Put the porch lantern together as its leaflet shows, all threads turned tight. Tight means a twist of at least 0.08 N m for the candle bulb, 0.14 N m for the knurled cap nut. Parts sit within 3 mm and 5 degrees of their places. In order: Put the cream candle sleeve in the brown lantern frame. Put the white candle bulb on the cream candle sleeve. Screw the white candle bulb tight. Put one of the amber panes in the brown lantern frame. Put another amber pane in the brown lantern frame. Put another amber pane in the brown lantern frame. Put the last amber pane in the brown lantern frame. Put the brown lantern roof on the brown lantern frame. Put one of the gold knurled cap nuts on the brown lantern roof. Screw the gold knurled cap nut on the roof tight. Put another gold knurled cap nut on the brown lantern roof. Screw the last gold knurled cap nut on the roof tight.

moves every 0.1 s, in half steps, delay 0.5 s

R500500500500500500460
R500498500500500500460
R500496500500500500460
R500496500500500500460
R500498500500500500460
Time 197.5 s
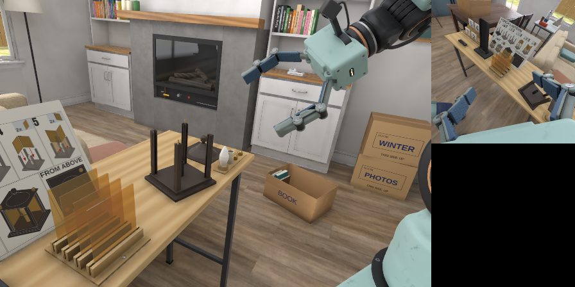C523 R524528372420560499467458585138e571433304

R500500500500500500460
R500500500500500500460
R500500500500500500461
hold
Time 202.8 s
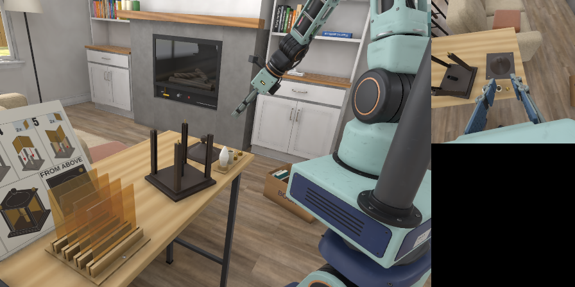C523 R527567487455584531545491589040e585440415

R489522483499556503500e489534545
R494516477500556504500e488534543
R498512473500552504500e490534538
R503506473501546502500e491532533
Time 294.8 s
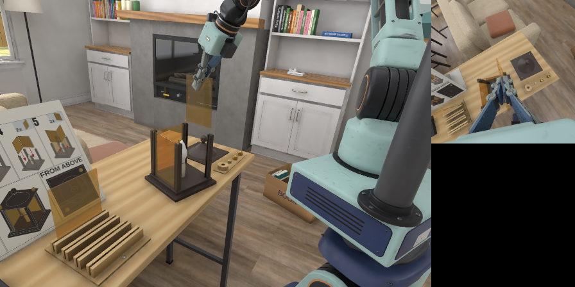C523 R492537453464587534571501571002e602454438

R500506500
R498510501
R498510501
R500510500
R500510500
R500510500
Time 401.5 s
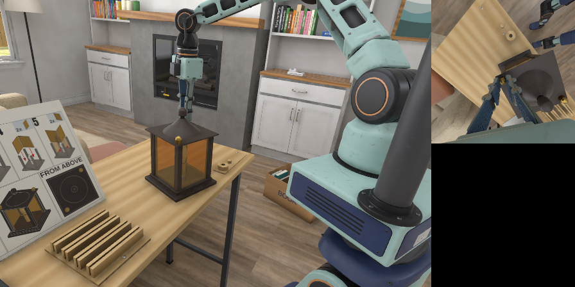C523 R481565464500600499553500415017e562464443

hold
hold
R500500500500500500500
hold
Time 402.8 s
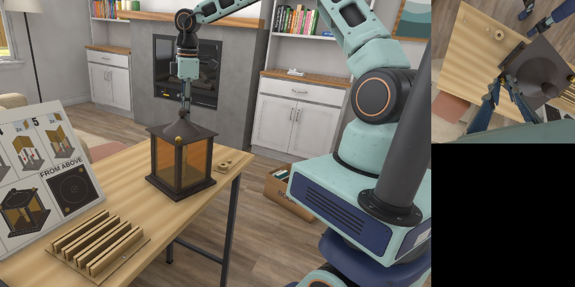C523 R482565464500600499523499403022e560463441

R502500499500404500500
R502500499500400500500
R499500498498400501500
R498502501497400499500e515528529
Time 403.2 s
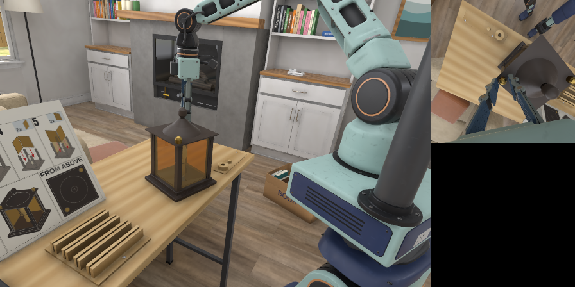C523 R482565464500600499530499404029e561463441

R501500502499400498500
R500500500500400500500
R500500500500398500500
R500500500500398500500
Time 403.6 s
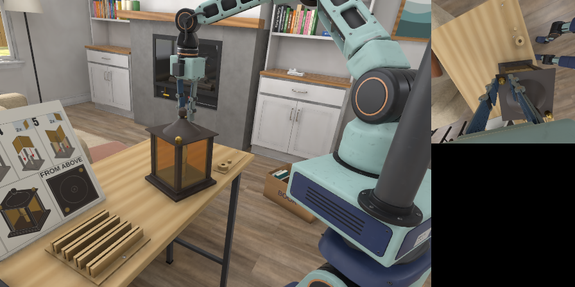C523 R482565463500600499586500449029e563466445

R498500501500400500500e510530522
R500502500500400500500
R500502500498400501500
R500500500499400498500
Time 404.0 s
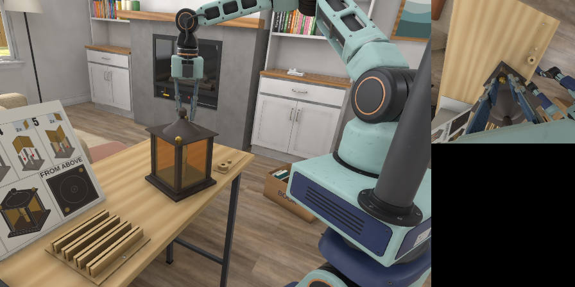C523 R482565463500600499597500523029e566471451

R498500501499400498500
R497500499500400500500e504530518
R500500500500400500500
R500500500499398498500
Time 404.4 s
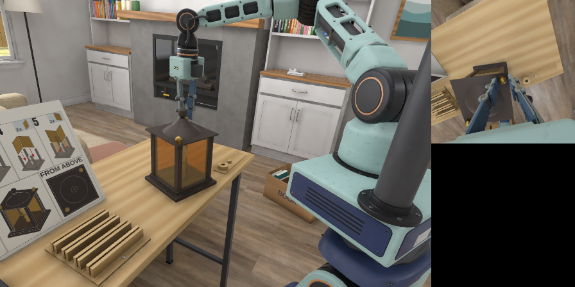C523 R482565463500600500553500585029e568477455

R500500500499400498500
R500500500498404501500
R500500500500426500500e506522511
R500500500500452500500
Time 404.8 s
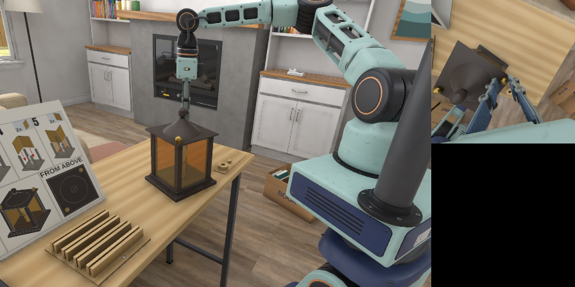C523 R482565463500600499479500598029e569483459

R500502500499464498500
R500500500500466500500
R499500498500466500500
R500500500500464500500
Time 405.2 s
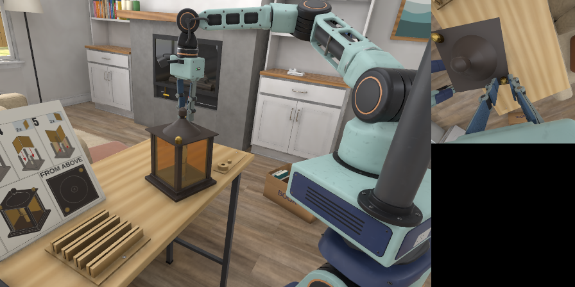C523 R482565464500600499419500559028e570488461

R500500500500442500500
R500500500499416498500
R500500500499402498500e501526508
R498500501500400500500
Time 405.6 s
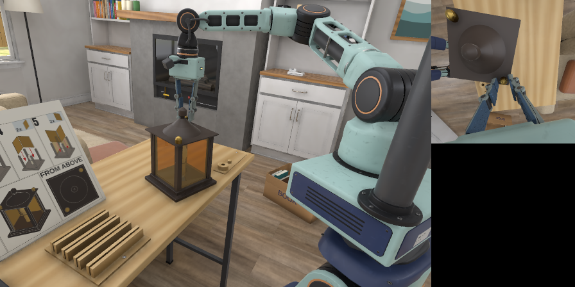C523 R482565463500600499406500533029e570491462

R500502500500400500500
R500500500499404498500
R500500500499438498500
R500500500500478500500
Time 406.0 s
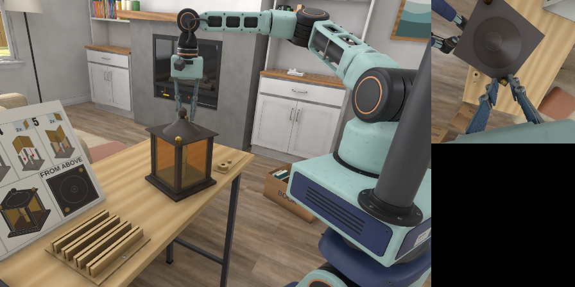C523 R482565463500600499402500482029e570493463

hold
R500500500500500500484
hold
hold
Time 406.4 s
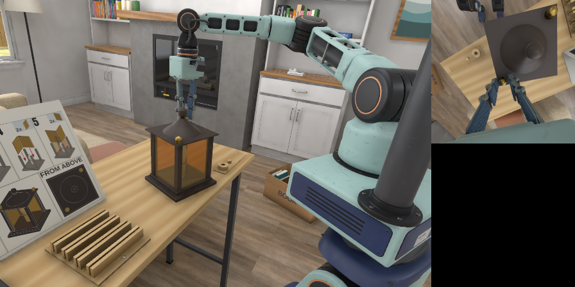C523 R482565463500600499438499421029e570497464

hold
R499500498500506500500e496506501
R499500498500540500500
R499500498501578502500
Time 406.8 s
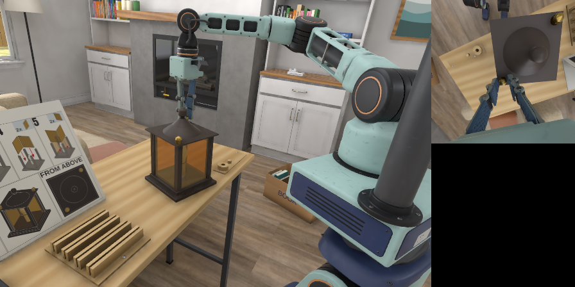C523 R482565463500600499442499419022e570498464

R499500498501596502500
R499500498500600500500e500482494
R499500498500604500500
R500500500500602500500
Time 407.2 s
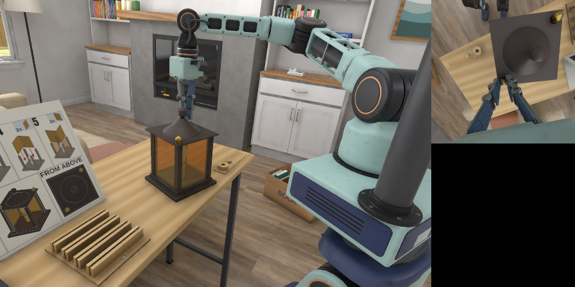C523 R482565464500600499437500422018e570498465

R500500500501600502500e500482494
R502500499501598502500
R502500499500574500500
R502500499500550500500
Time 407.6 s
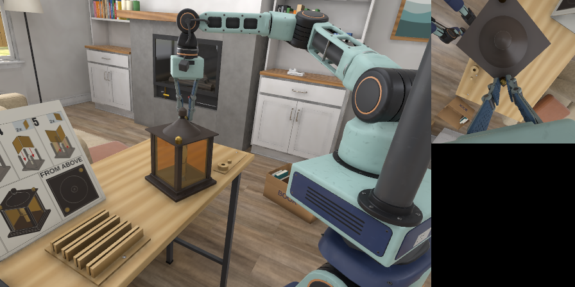C523 R482565464500600499401500485018e570494463

R502500499500536500500
R502500499500534500500
R502500499500534500500
R502500499500536500500
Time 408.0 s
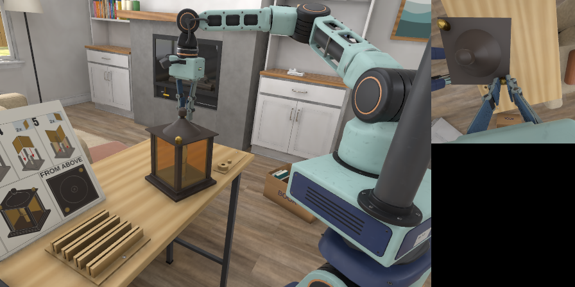C523 R482565464500600499417500555018e570490462

R502500499500558500500e499490496
R504500499500586500500
R504500499500598500500
R503500497501600497500
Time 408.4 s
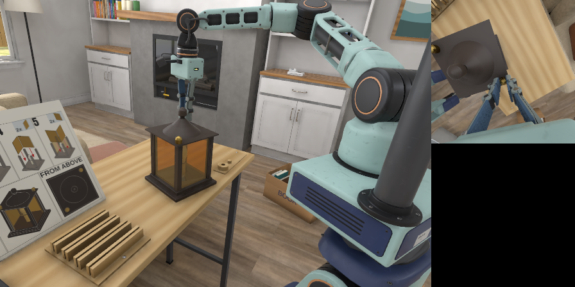C523 R482565464500600499436501577018e570487461

R503500497499600498500
R503500497500598500500e495480487
R503500497500576500500
R503500497499550498500
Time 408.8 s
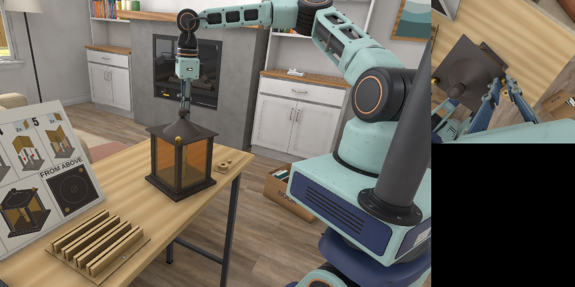C523 R482565464499600499483501599018e570484459

R503500497499536498500
R503500497500532500500
R503500497500532500500
R503500497499536498500
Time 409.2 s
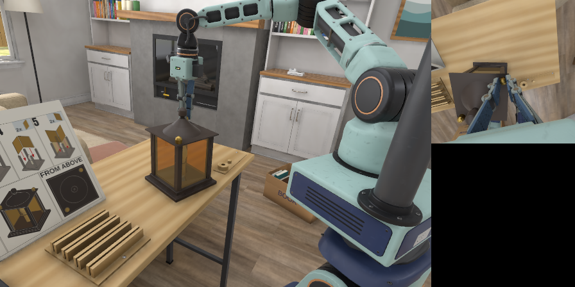C523 R482565464499600499554501584018e568479456

R502500495499560498500
R502500495500586500500
R502500495500598500500
R502500495499600498500e491480482
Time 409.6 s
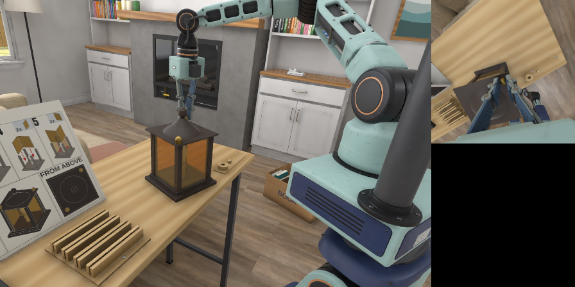C523 R482565464499600500576501565018e568476454

R502500495499602498500
R502500495500598500500
R502500495500576500500
R502500495500550500500
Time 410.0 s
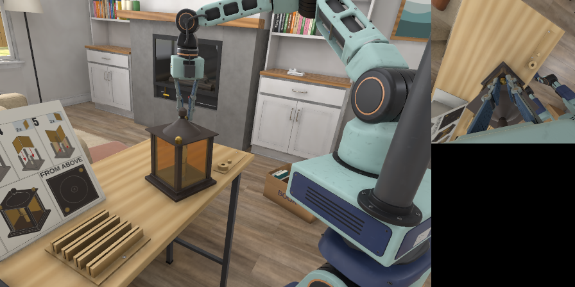C523 R482565464499600500598501518018e566473452

R502500495499536498500
R502500495499532498500
R502500495500532500500
R502500495498536501500
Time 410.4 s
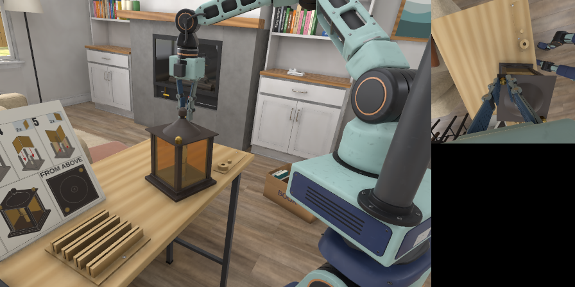C523 R482565464500600500585500447018e564468447

R502500495498558501500
R502500495499580498500
R503500497499560498500
hold
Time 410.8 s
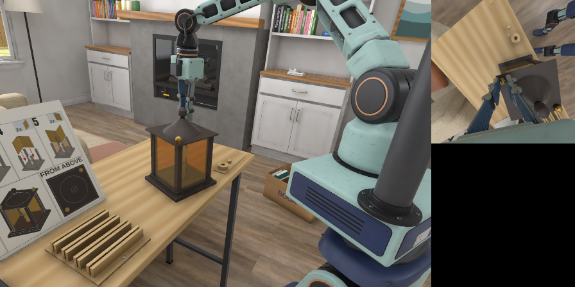C523 R482565464500600500566500425018e563465445

hold
hold
R500500500500500500500
hold
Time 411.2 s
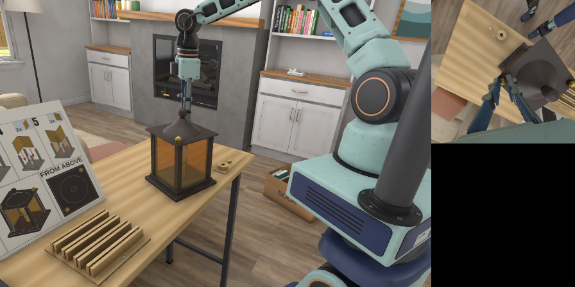C523 R482565464500600499525500403018e561463441

hold
hold
R500500500500500500510
hold
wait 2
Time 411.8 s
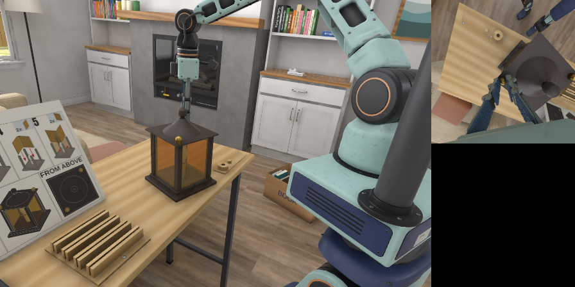C523 R482565464500600499520499402018e560462441

R500500500500486500500
R501500497499448498500
R501500497499414498500
R502500499500398500500
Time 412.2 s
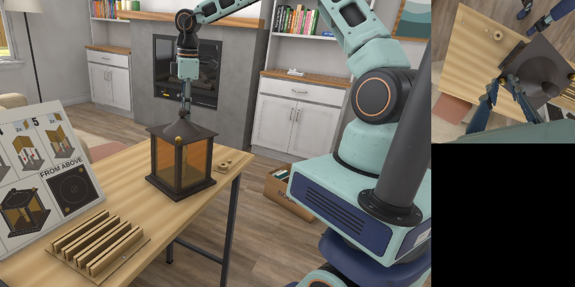C523 R482565464500600499520499402028e560462441

R500500500500398500500
R500500500499398498500
R500502500499400498500e515528529
R500500500498400501500
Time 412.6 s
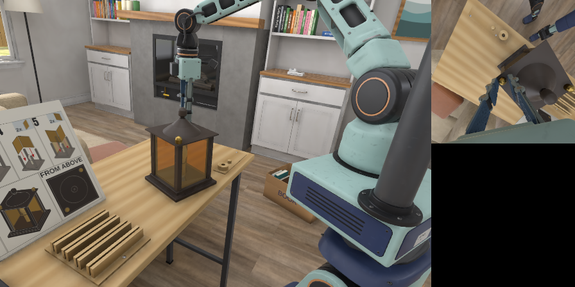C523 R482565463500600499546499411028e561463442

R500500500498398501500
R500500500500398500500
R498502501500400500500
R500500500499400498500
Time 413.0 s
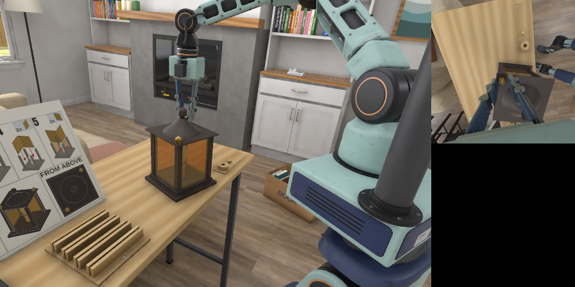C523 R482565463501600500595499469028e564467446

R500500500499398498500
R498500501500400500500e510532522
R500500500498398501500
R500502500497398499500
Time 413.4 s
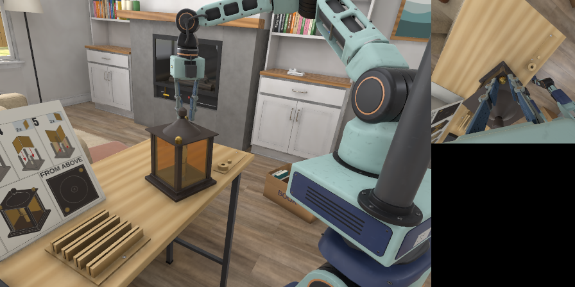C523 R482565463500600499590500544028e567473452

R498500501500400500500
R499500498500398500500
R500500500500400500500
R500502500499400498500e503530514
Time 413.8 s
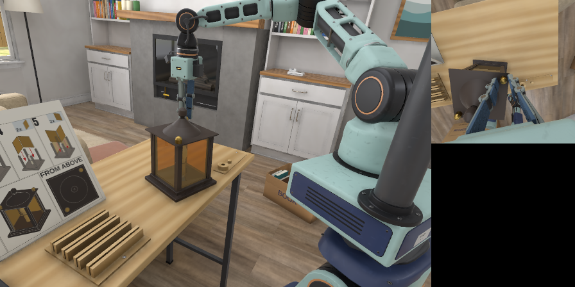C523 R482565463500600499533500595028e568479456

R500500500499400498500
R500500500500398500500
R500500500500408500500
R500500500500432500500
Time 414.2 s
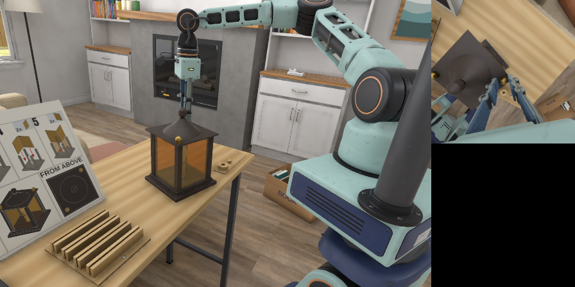C523 R482565463500600499457501590028e569484459

R498500501500456500500
R500502500499466498500e500514504
R500500500499468498500
R500500500500468500500
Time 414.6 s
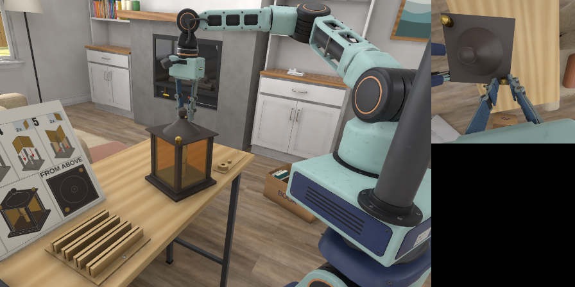C523 R482565463500600499407500536028e570490462

R499500498500458500500
R500500500500432500500
R500500500500410500500e498522507
R500500500499400498500
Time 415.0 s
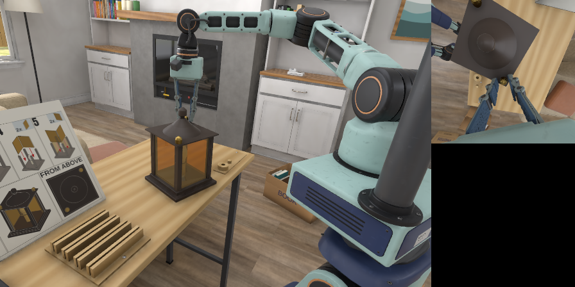C523 R482565463500600499400500501028e570492463

R500500500499412498500
R500500500500450500500
hold
hold
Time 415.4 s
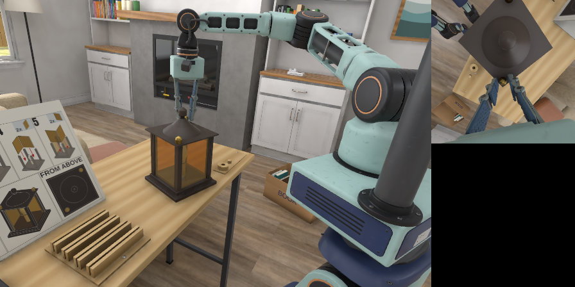C523 R482565463500600499409500458028e570494464

R500500500500500500485
hold
R500500500
hold
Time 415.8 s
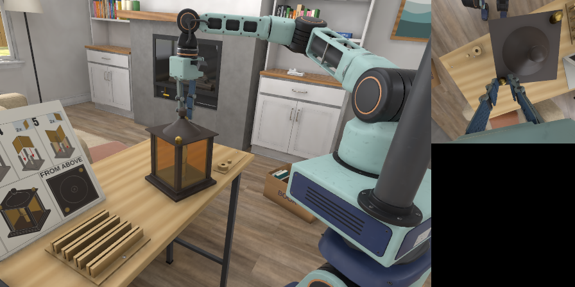C523 R482565463500600499441499420028e570498465

R499500498500514500500
R499500498500552500500
R499500498500586500500e499490496
R499500498500598500500
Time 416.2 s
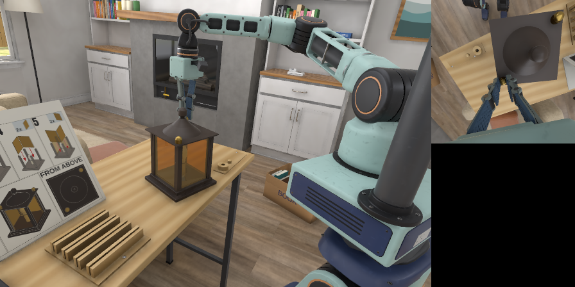C523 R482565464500600499441499419018e570498465

R500500500500600500500
R500500500501602502500
R500500500501602502500
R500500500500600500500e500482494
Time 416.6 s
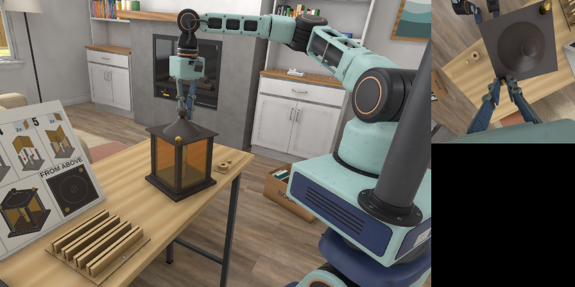C523 R482565464500600499421500438018e570496464

R502500499500600500500
R502500499500602500500
R502500499502602499500
R502500499502602499500e496478489
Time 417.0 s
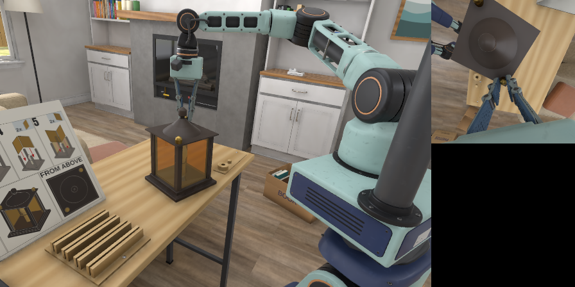C523 R482565463500600499401500511018e570492463

R504500499500592500500
R504500499500566500500
R504500499500544500500
R504500499499534498500
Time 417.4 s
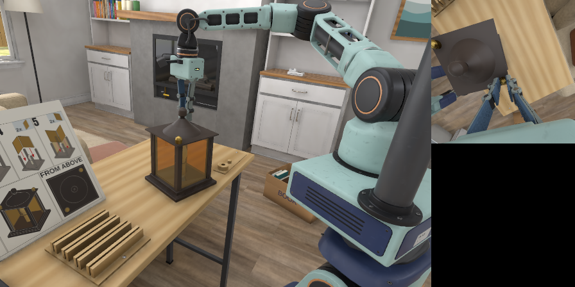C523 R482565464500600499437501577018e570488461

R503500497499534498500
R503500497499534498500
R503500497500542500500
R503500497500566500500
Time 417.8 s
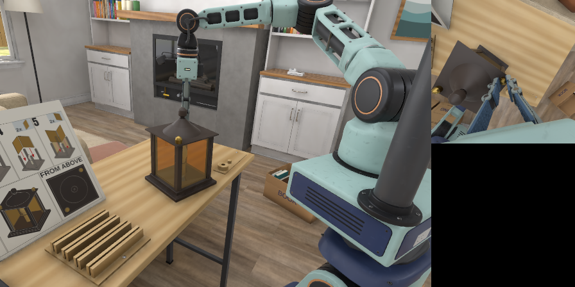C523 R482565464500600499492501600018e569483459

R503500497499590498500e493482488
R503500497499600498500
R503500497500602500500
R505500496500602500500
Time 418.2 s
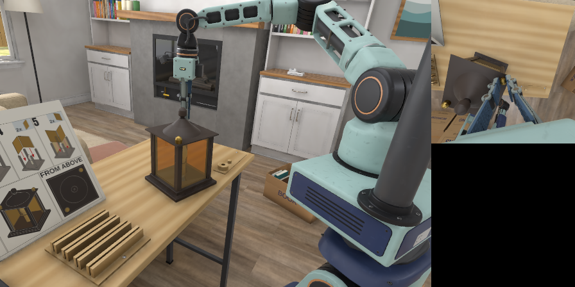C523 R481565464500600499519501598018e569481457

R503500497499602498500
R502500495499602498500
R502500495499600498500e489478481
R502500495499600498500
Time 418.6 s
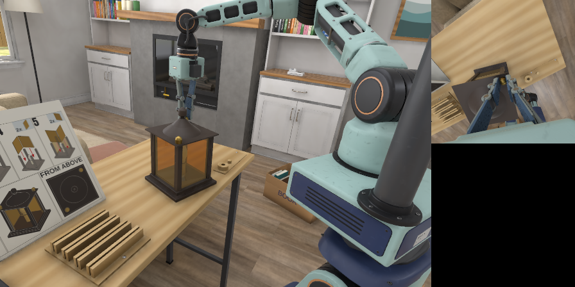C523 R482565464500600499576501565018e568477455

R502500495500602500500
R502500495502600499500
R502500495499600498500
R502500495499602498500
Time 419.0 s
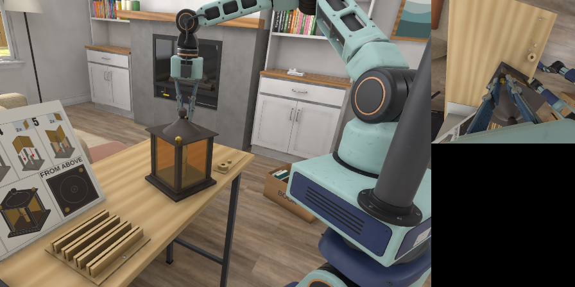C523 R482565464500600499600500492018e566471450

R503500497500588500500e489488483
R503500497500548500500
hold
R501500497499502498500
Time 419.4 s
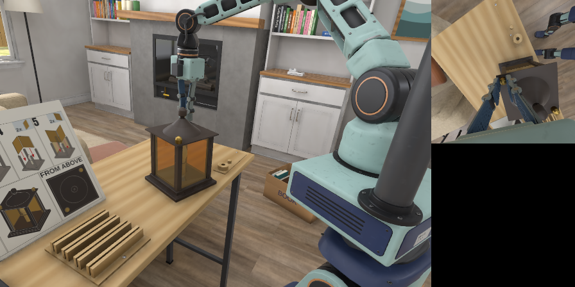C523 R482565464500600500566500425018e563465445

hold
hold
R501500497500498500510
hold
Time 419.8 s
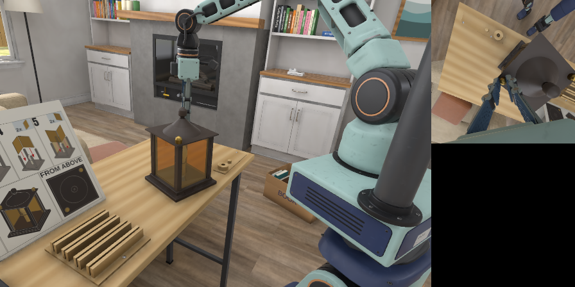C523 R482565464499600499520500402018e561463441

R501500497
hold
R500500500500486500500
R500500500499448498500
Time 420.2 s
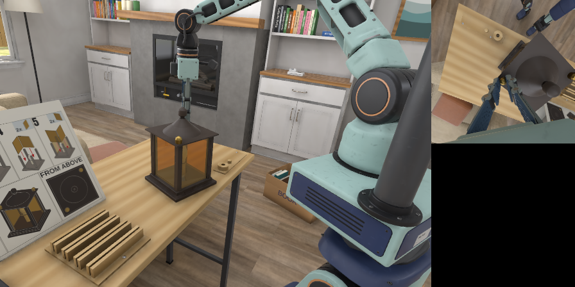C523 R482565464500600499519499402018e560463441

R500500500499414498500
R500500500498400501500
R500500500498398501500
R500502500500398500500
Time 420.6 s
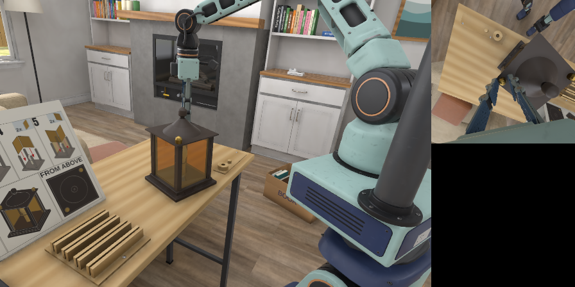C523 R482565463500600499521500402028e561462441

R498500501500400500500e512526527
R500500500499398498500
R501500502500398500500
R500502500500400500500
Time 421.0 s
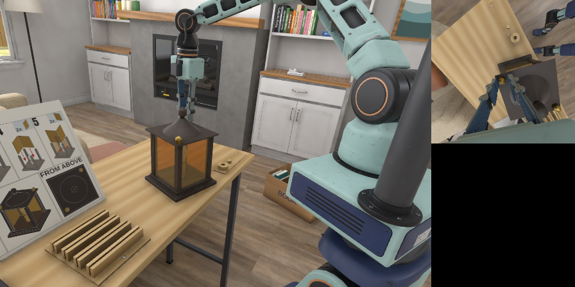C523 R482565463500600499576499435028e563465445

R499500498499400498500
R500500500497400499500e508530521
R500500500498398501500
R500500500500400500500
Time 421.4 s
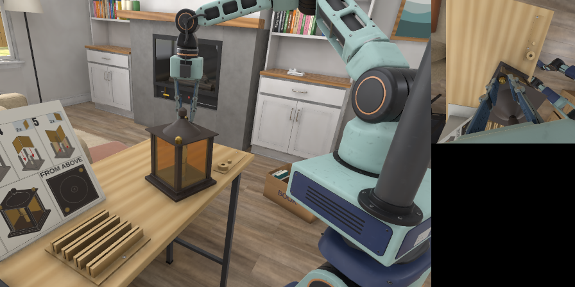C523 R482565463500600499600500507028e565471450

R498500501500398500500
R498502501500398500500e507532519
R500502500500400500500
R500500500499400498500
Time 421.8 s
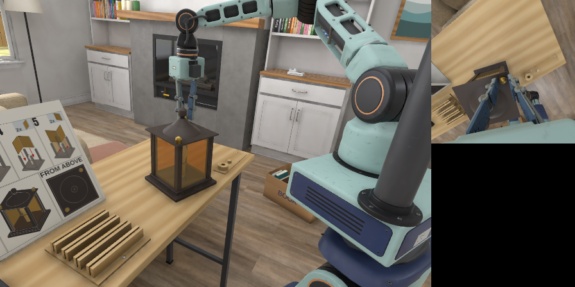C523 R482565463500600499566501575028e567476454

R500500500499400498500
R500500500500398500500
R500500500500398500500e505528513
R500500500499400498500
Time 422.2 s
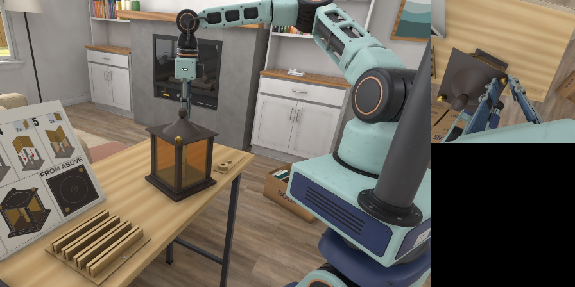C523 R482565463500600499494501600028e569482458

R500502500499400498500
R499500498500398500500
R500500500499398498500e499526509
R500500500499398498500
